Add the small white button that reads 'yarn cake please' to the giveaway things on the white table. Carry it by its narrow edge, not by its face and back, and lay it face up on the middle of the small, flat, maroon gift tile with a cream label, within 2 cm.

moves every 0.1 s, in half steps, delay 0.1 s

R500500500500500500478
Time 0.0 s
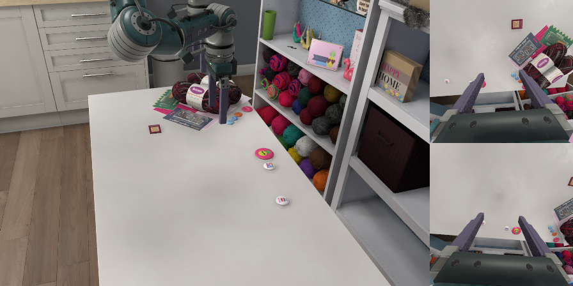C534 R503624464500600500472500596080e463561425 L489620531500600500472500596080e461563578

R520506494500502496500 L494496520
R552514487502508488500 L485490550
R584524479504512482500 L477486578
R606532474504512478500 L473484586
R614536470504512478500 L473484586
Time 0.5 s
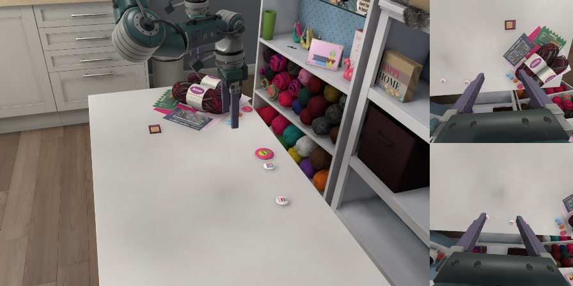C534 R511626461506600501476500597069e464561426 L487619538500600500472500596080e458563586

R616540470502512478500 L475484584
R619544468502514476500 L475484586
R616548470502512476500 L475484586
R602552472504512478500 L473484586
R588552477504512478500 L473486586
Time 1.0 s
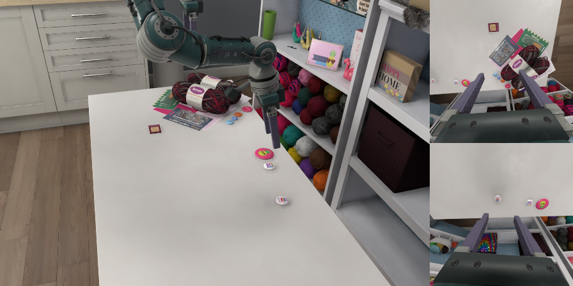C534 R541638453525597503487500599058e474565435 L480614561500600500472501596080e447558603

R560542485502510482500 L479488566
R530522492 L489494534
R510506496498502494500
hold
hold
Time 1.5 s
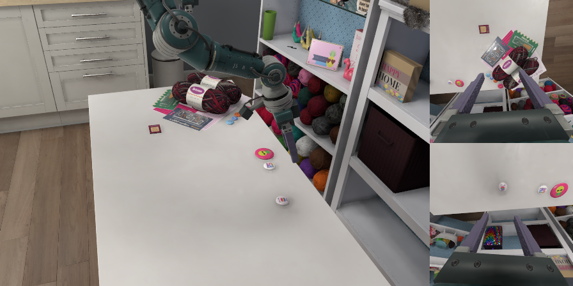C534 R551644451534594503492500600058e480566443 L477613571500600500472500596080e438552612

R500502500
R500508500e500508500 L500508500e504502502
R500520500e500520500 L500520500e502516502
R500536500e502536500 L500536502e502532502
R500548500e502544502 L500548500e500546500
